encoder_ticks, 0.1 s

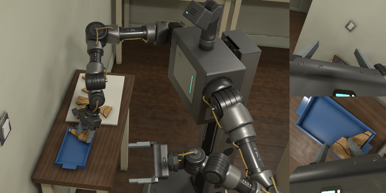R joints 93 13 -116 98 -52 -19 -34, 573 -61 44, 35 17 -92, 43 -90 0, 62. L joints -15 60 34 144 -35 -26 -68, 478 386 336, 96 -28 -7, -22 -88 43, 110. Torso joints 719. Camera 734 1175 1325, -26 -72 -64, -95 31 4
3110,2197,725,3160,1461,1829,1665,62,1875,2735,2438,3684,1652,1750,1279,110,719

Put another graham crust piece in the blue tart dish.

3103,2196,723,3154,1466,1824,1659,59,1875,2735,2438,3684,1652,1750,1278,110,719
